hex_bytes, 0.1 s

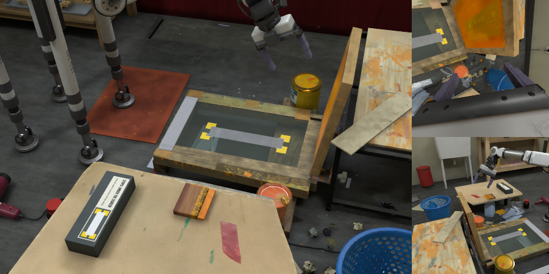R 191 820 1178, 46 87 -15, 83 -49 -27, 102. Base. Camera 1359, -3 68 73, 100 5 0

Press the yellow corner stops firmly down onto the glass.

8336E787A854802807209800800800
